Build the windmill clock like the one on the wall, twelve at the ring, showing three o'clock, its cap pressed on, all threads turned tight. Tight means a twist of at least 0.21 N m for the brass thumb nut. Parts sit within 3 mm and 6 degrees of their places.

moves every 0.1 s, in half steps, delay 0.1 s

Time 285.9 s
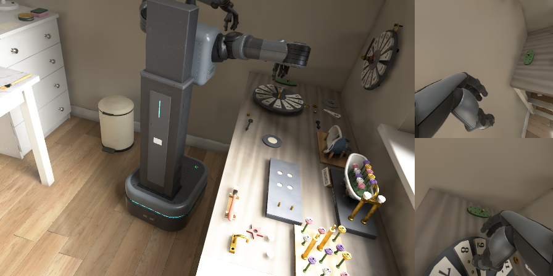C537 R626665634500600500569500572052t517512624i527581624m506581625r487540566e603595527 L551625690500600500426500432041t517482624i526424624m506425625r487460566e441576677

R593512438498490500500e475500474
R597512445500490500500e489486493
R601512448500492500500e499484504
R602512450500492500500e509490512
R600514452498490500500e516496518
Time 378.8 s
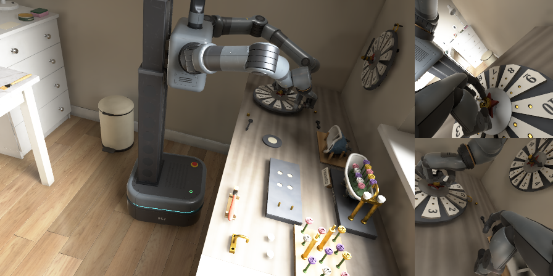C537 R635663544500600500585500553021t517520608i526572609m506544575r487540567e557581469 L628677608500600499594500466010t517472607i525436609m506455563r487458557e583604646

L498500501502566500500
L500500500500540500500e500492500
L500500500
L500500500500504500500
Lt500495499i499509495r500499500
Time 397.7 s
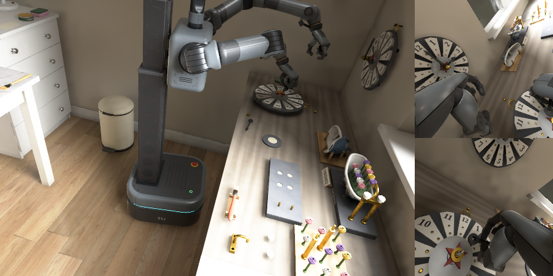C537 R629664599501600500584499445000t518535607i524553609m506545563r486542556e576587531 L661625617500600500433500574019t517478607i526429609m506456574r487460566e563577667

R489508510
hold
R500502500
hold
hold
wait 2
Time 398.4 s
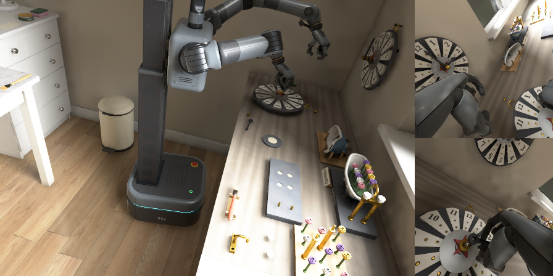C537 R626665602500600500584500445000t518535607i524553609m506545563r486542556e576588533 L661625617500600500433500574019t517478607i526429609m506456574r487460566e563577667

hold
R495502503496506499500
R492504508493512496500
R494506507493508496500
R500506500
R503506495
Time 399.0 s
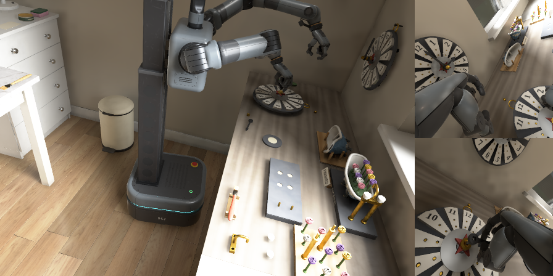C537 R625667603502600495581496441000t518535607i524553609m506545563r486542556e575590538 L661625618500600500433500574019t517478607i526429609m506456574r487460566e563577667

R504508493
R501508494
R500506498
R500504498
R501504496
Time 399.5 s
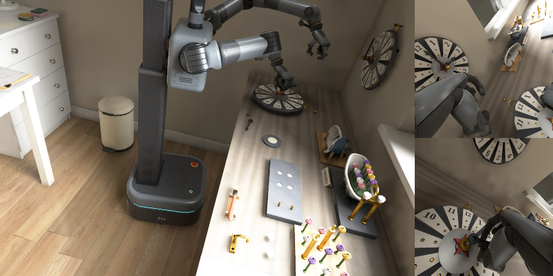C537 R626668602502600495581496441000t518535607i524553609m506545563r486542556e575590537 L661625617500600500433500574019t517478607i526429609m506456574r487460566e563577667

R500504498
R500502502498502501500
R497502505
R497504505
R500504500
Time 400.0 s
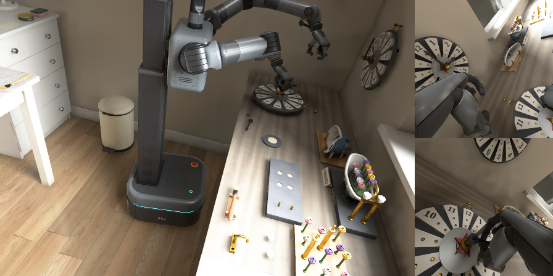C537 R625669602501600494580496440000t518535607i524553609m506545563r486542556e575592538 L661625617500600500433500574019t517478607i526429609m506456574r487460566e563577667

R501504494
R501504496
hold
R500502502
hold
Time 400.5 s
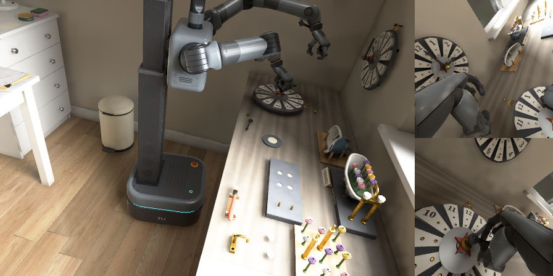C537 R626670602501600494580496440000t518535607i524553609m506545563r486542556e575592538 L661625617500600500433500574019t517478607i526429609m506456574r487460566e563577667

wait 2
R498500501
R497502503500500502500
R498504501
R500504498
R501504494498500501500
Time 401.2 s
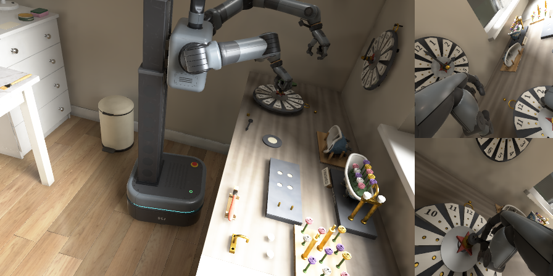C537 R625671602500600494580496440000t518535607i524553609m506545563r486542556e575593539 L661625617500600500433500574019t517478607i526429609m506456574r487460566e563577667

R501502494
R502502499498500500500
R502500500496500499500
R499500504
R496500507
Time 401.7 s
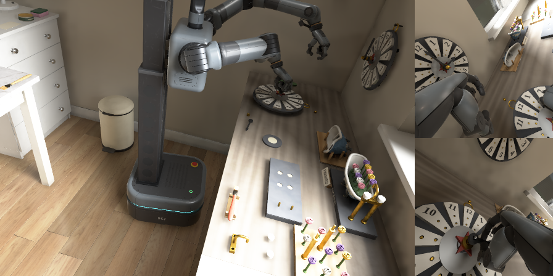C537 R626672601500600492580495441000t518535607i524553609m506545563r486542556e575593539 L661625617500600500433500574019t517478607i526429609m506456574r487460566e563577667

R497502505498500501500
R498504500
R501504496498498501500
R504504493
hold
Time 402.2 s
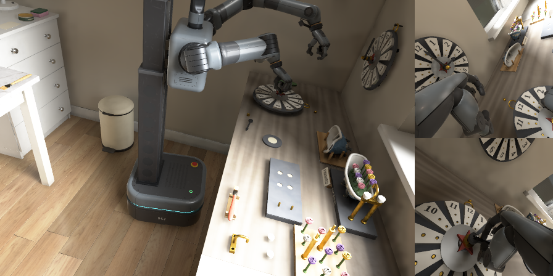C537 R625672602499599490581495441000t518535607i524553609m506545563r486542556e575594541 L661625617500600500433500574019t517478607i526429609m506456574r487460566e563577667

hold
hold
R500500502498500501500
R501502504
R502502500496502501500
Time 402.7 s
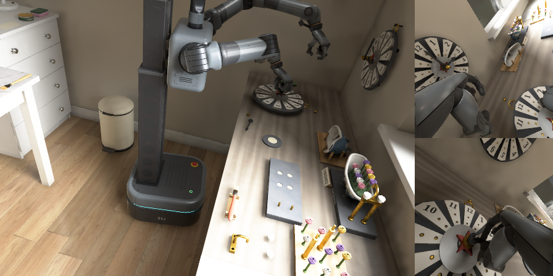C537 R626673601498599488581495441000t518535607i524553609m506545563r486542556e575595542 L661625617500600500433500574019t517478607i526429609m506456574r487460566e563577667

R501502496495500503500
R500502500496500501500e495498513
R501500504496500501500
R500500500496500501500
R499500496496500501500
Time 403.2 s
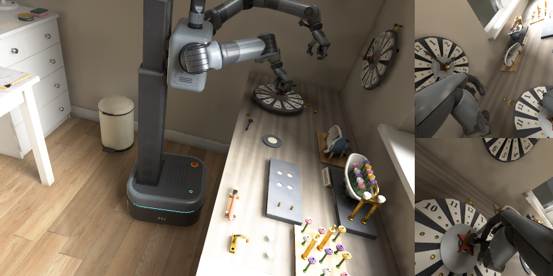C537 R626673602497599485581494441000t517535607i524553609m506545563r486542556e574595544 L661625617500600500433500574019t517478607i526429609m506456574r487460566e563577667

R498502500494500499500
R497502503495500497500
R497500503496500493500
R496500499498498491500
R496502499499498494500
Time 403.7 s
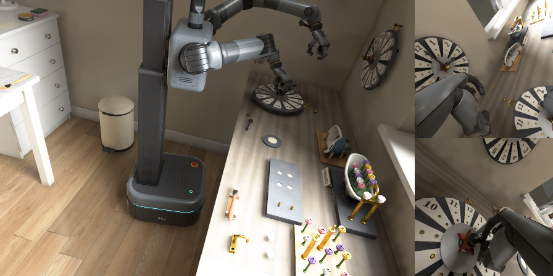C537 R626674601499598480580489442000t517535607i524553609m506545563r486542556e573596547 L661625617500600500433500574019t517478607i526429609m506456574r487460566e563577667

hold
hold
hold
R500502500495500497500
R501504502492500492500e497518512
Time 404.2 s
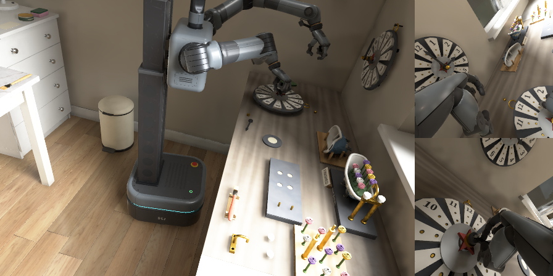C537 R626674601502598480580486442000t518535607i524553609m506545563r486542556e573596547 L661625617500600500433500574019t517478607i526429609m506456574r487460566e563577667

R500504502490500491500
R498504500491500496500e498518508
R498504500494500499500
R500504502496500499500e501520502
R500504500e503518497
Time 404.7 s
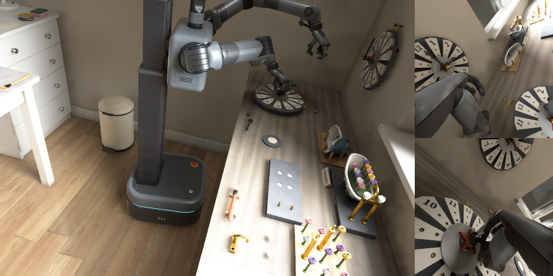C537 R626675601507596472580478444000t517535607i524553609m506545563r486542556e572601549 L661625617500600500433500574019t517478607i526429609m506456574r487460566e563576667

Re505518495
R500502500
R500504500e503512497
Re503514495
hold
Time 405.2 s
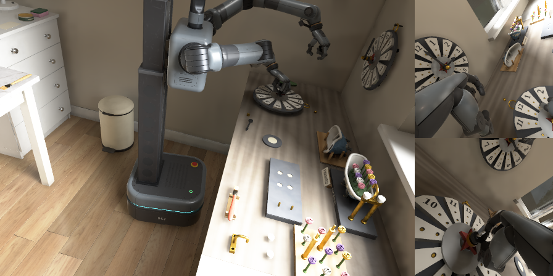C537 R626675601507596472580477444000t517535607i524553609m506545563r486542556e573604548 L661625617501600500433500574019t517478607i526429609m506456574r487460566e563577667

hold
hold
Rt501503499
Rt500501500i500499500
Rt500499500i500501500
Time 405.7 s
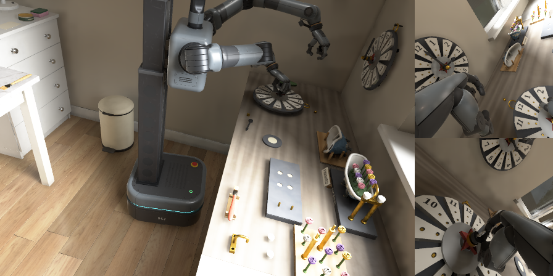C537 R626675601507596472580477444000t517535607i524553609m506545563r486542556e574605547 L661625617500600500433500574019t517478607i526429609m506456574r487460566e563576667

Rt500498500e501506496
Rt500498500i500502500
Rt500497500i500502500
Rt500494501i501508500m500500502r500499502
Rt500494501i501509500m500499505r500499505
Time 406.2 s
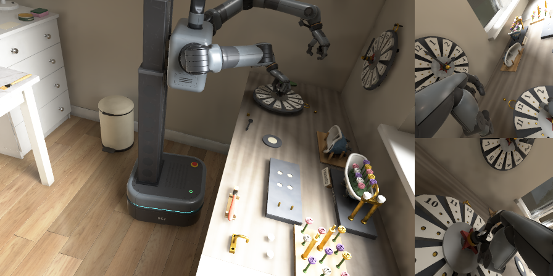C537 R626676601507596472580478444001t517533607i525556609m506545563r486542556e574606547 L661625617500600500433500574019t517478607i526429609m506456574r487460566e563577667

Rt501497500m500498507r500499505
Rt500499500m500499507r500499506
Rm500500506r500499505
Rr500499504e503508497
hold
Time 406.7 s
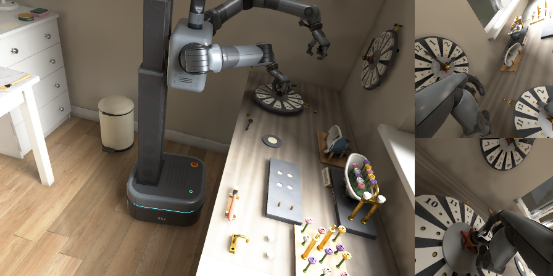C537 R626676601507596472580478444010t517528608i526565609m506543572r487540564e574606547 L661625617500600500433500574019t517478607i526429609m506456574r487460566e563577667

R498500500m500500501r500500501
R498498500r500500501
R500494500
R500488500
R500472500
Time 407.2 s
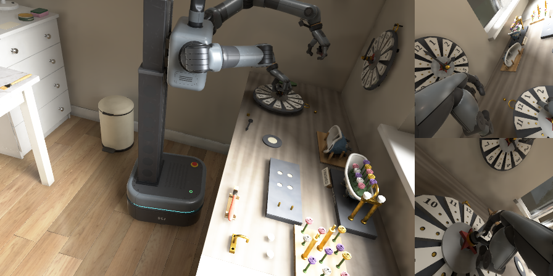C537 R626675601507596472580478444010t517528608i526565609m506544574r487540567e574606546 L661625617500600500433500574019t517478607i526429609m506456574r487460566e563576667

R499456498501500502500
R497450497505500503500e504462484
R493452496512500503500
R489468495516498504500
R487486493518498504500
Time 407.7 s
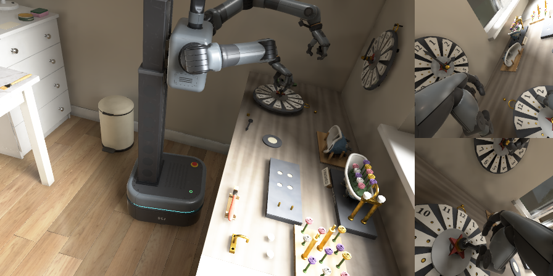C537 R625665601506597476580481443010t517528608i526565609m506544575r487540567e575599542 L661625617500600500433500574019t517478607i526429609m506456574r487460566e563577667

R487496493519500507500
R487500493519500507500
R487502495519498505500
R489500495518498504500
R491498496512500503500
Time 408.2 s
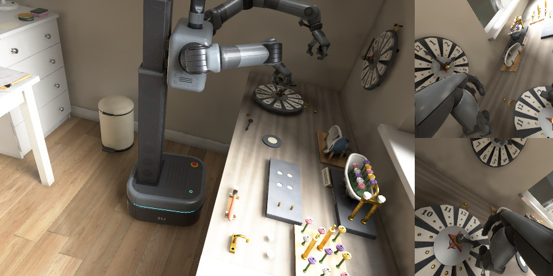C537 R621663600501600495582496442010t517528608i526565609m506544575r487540567e579597529 L661625617500600500433500574019t517478607i526429609m506456574r487460566e563577667

R495500497506500501500
R498500500
hold
hold
hold
R500500500502500500500 B497500495
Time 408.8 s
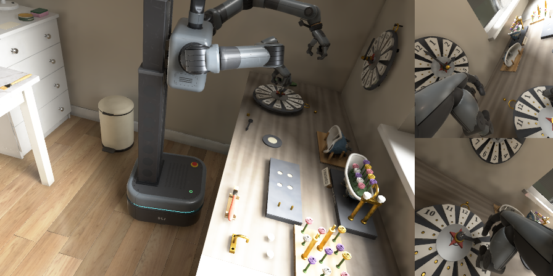C537 R620663600500600499582499442010t517528608i526565609m506544575r487540567e579597527 L661625617500600500433500574019t517478607i526429609m506456574r487460566e563577667

B490500480
R499498498500500500500 L499498498 B482501461
B476501448
R496496493 L494494490 B475501448
B480501459
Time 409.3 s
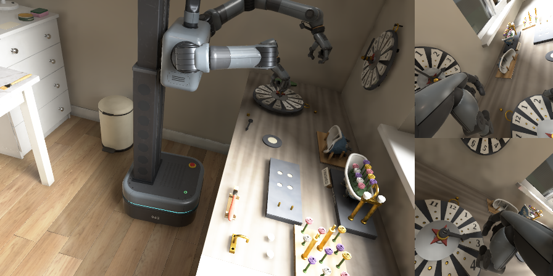C537 R615663588500600500576500435010t517528608i526565609m506544575r487540567e568598519 L658625601500600500440500580019t517478607i526429609m506456574r487460566e565577660

B488500477
L506506508500500502500
R505504505 L506506508
hold
hold
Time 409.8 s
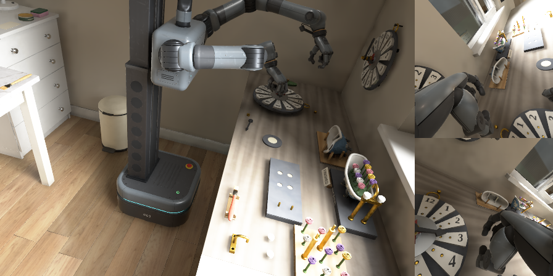C537 R610663578500600500570500429010t517528608i526565609m506544575r487540567e557598513 L654625588500600500447500585019t517478607i526429609m506456574r487460566e566577654

hold
hold
hold
R500500500i500501500
R491500494500494500500t500497500i500503500
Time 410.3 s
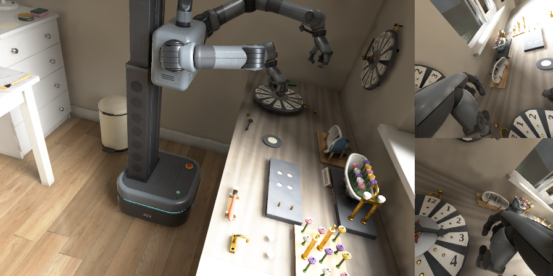C537 R610663578500600500570500429010t517528608i526565609m506544575r487540567e558598513 L654625588500600500447500585019t517478607i526429609m506456574r487460566e566577654

R479502485500484500500
R456506469500466500500
R434512456500450500500i500501500
R422524447500442500500
R417536443500438502500e462494390
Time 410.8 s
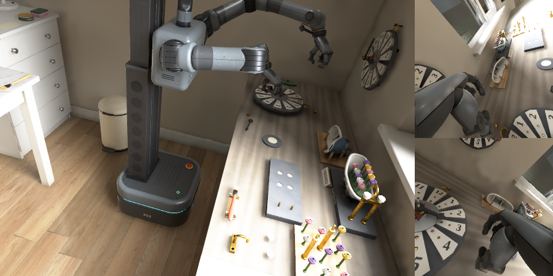C537 R601664572501600500585499448014t517525608i526568609m506544575r487540567e555596499 L654625588500600500447500585019t517478607i526429609m506456574r487460566e566577654

R416544445500438502500e454498397
R425544452500444502500
R446532467500460502500 L500500502
R469516482500478500500
R487506493500490500500
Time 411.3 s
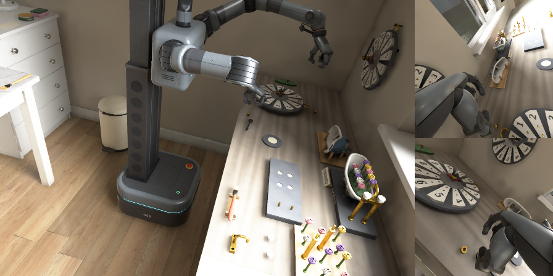C537 R581674559500600500600500497015t517525608i526568609m506544575r487540567e544596474 L653625588500600500447500585019t517478607i526429609m506456574r487460566e566577654

R496502499
hold
hold
hold
R501510502
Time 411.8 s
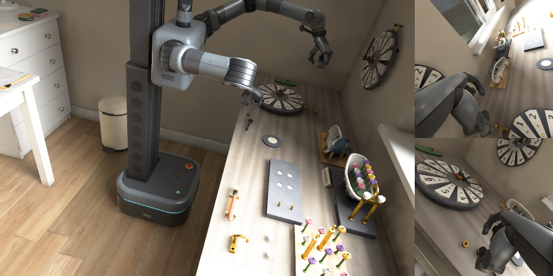C537 R580675558500600500600500501015t517525608i526568609m506544575r487540567e543597472 L654625588500600500447500585019t517478607i526429609m506456574r487460566e566577654

R502522509
R503540513 L500500498
R504552517e521528523
R505556515
R503552513
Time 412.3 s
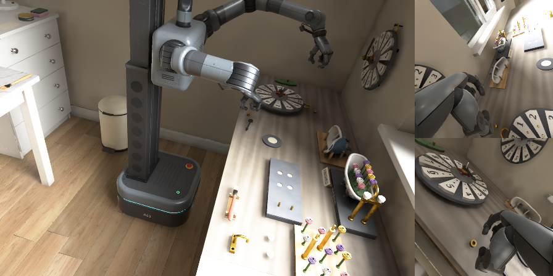C537 R580684561500600500600500501015t517525608i526568609m506544575r487540567e546602475 L654625588500600500447500585019t517478607i526429609m506456574r487460566e566577654

R501542506
R500530502
R500520500
R498510500
R498510500
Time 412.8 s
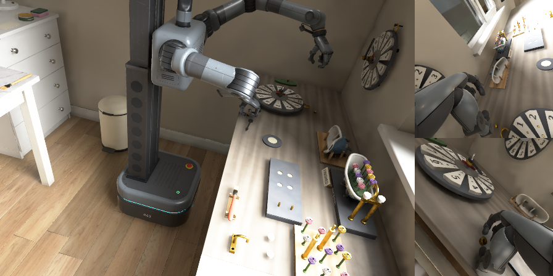C537 R581692562501600500600499501014t517525607i526568609m506544575r487540567e548609478 L653625588500600500447500585019t517478607i526429609m506456574r487460566e566577654

R500510500 L501502502
Rt501499501
hold
Rt501502501i500498501
R500506500t501504501i500496501
R500504500
Ri499495500
R498504500t500503500i499495500
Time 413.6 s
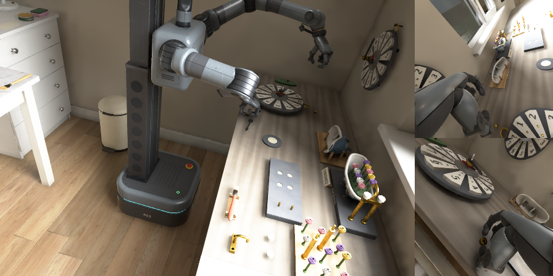C537 R581692563500600500600500501011t517527607i526565609m506544575r487540567e548609478 L653625588500600500447500585019t517478607i526429609m506456574r487460566e566577654

Ri500495500
Rt500502500i500495500
R500504498t500502500i500495500
Rt500498500i500500501
R499504498t500501500i500499499m500500499r500500499
Rt501503499i500498498m500500497r500500497
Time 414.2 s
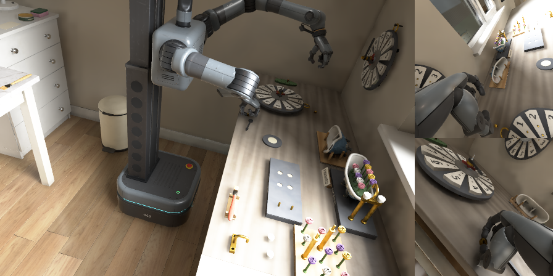C537 R581692563501600500600499501005t517530607i525558609m506544575r487540567e548609478 L653625588500600500447500585019t517478607i526429609m506456574r487460566e566577654

hold
Rt501504499i500496499m500500497r500500497
Rm500500497r500500497
Rt500504500m500500497r500500497
hold
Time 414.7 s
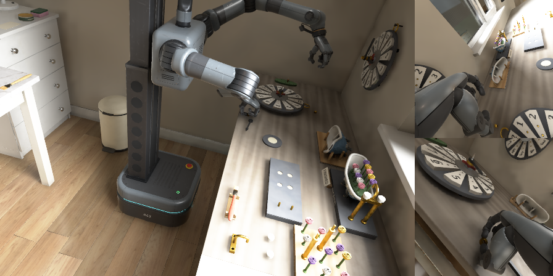C537 R581692563500600500600499501004t518530607i525558608m506544570r487540562e548609478 L653625588500600500447500585019t517478607i526429609m506456574r487460566e566577654

Rm500500497r500500497
hold
R500498498
R502490500m500500497r500501498
R515466516500496500500t501504499i500495498e504472507
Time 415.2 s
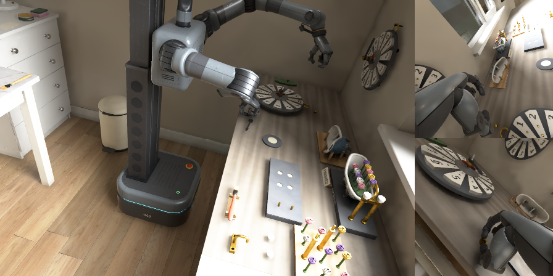C537 R581692562500600500600500501004t517531607i525558609m506544566r487540559e548608478 L653625588500600500447500585019t517478607i526429609m506456574r487460566e566577654

R531438532500490500500e508452520
R555418554500482500500t501505499i500494498m500501499r500502499
R574408571500478502500
R586408582500474500500
R587420584500474500500e518464564
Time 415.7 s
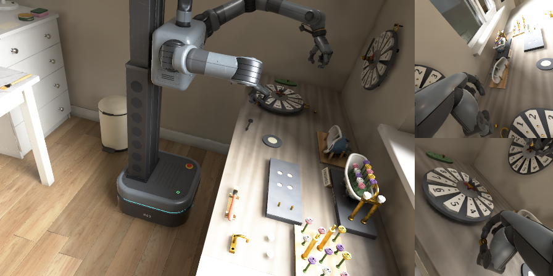C537 R592676573500600500599500513004t517531608i525558610m506544564r486542557e551598485 L653625588500600500447500585019t517478607i526429609m506456574r487460566e566577654

R587446584500474500500e520480573
R587470584500474498500e520500579
R586490582500474498500
R584500577500474498500
R573506566502478499500
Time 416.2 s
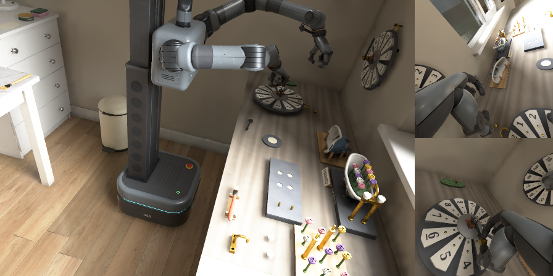C537 R616663596499600499593501537004t517531608i525558610m506545564r486543556e556595506 L653625588500600500447500585019t517478607i526429609m506456574r487460566e566577654

R556510550502484499500
R532512528500490498500
R514510510
hold
hold
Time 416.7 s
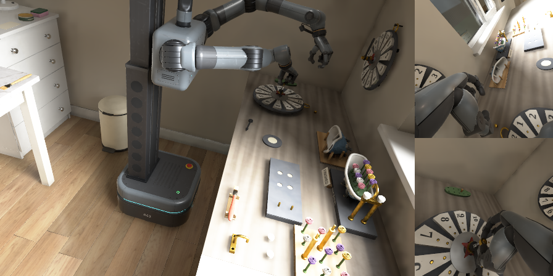C537 R629664608499600500587501549004t517531608i525558610m506545564r486543556e558602521 L654625588500600500447500585019t517478607i526429609m506456574r487460566e566577654

hold
L500500500
hold
R500500502
hold
hold
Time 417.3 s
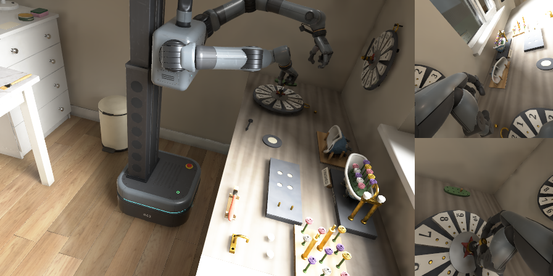C537 R629665608500600500587500549004t517531608i525558610m506545564r486543556e558602521 L654625588500600500447500585019t517478607i526429609m506456574r487460566e566577654

hold
R498506501
R497510505
R499516506
R500520502
R500518500e498502500
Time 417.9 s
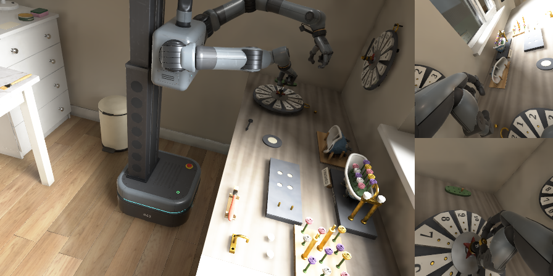C537 R629667609500600500587500549004t517531608i525558610m506545564r486543556e558603522 L654625588500600500447500585019t517478607i526429609m506456574r487460566e566577654

R500512500
R500506500
hold
hold
R498504500
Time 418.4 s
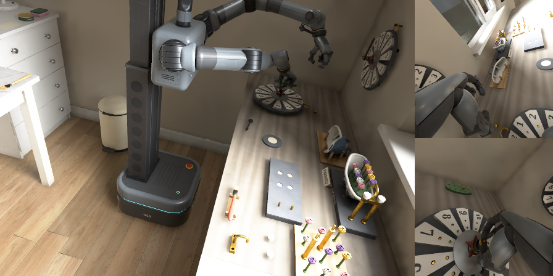C537 R629670609500600500587500549004t517531608i525558610m506545564r486543556e558604522 L654625588500600500447500585019t517478607i526429609m506456574r487460566e566577654

R498508500
R500510500
R500508500
hold
hold
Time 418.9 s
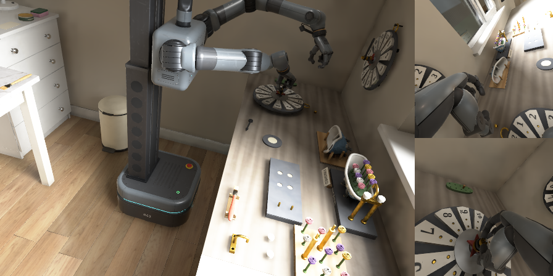C537 R628672609500600500587500549004t517531608i525558610m506545564r486543556e558605522 L654625588500600500447500585019t517478607i526429609m506456574r487460566e566577654

R500500500
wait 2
R500504500
R500506500
hold
R498502500
hold
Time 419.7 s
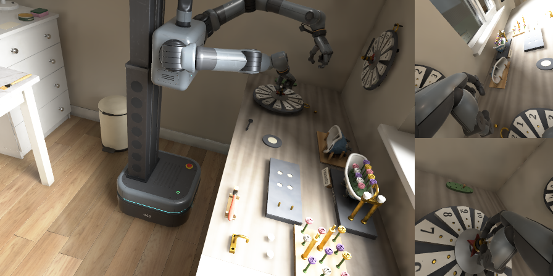C537 R629673609500600500587500549004t517531608i525558610m506545564r486543556e558606522 L654625588500600500447500585019t517478607i526429609m506456574r487460566e566577654

hold
R500502500t501503499i500496497 Lt500498500i500503500
Rt500501500i500498499 Lt500495500i499505500
Rt500499500i500501500 Lt500499500i500501500
Rt500499500i500501500 Lt501496499i500504498m500500499r500500499
Rt500498500i500502500 Lt500501500i500502500m500500501r500500501
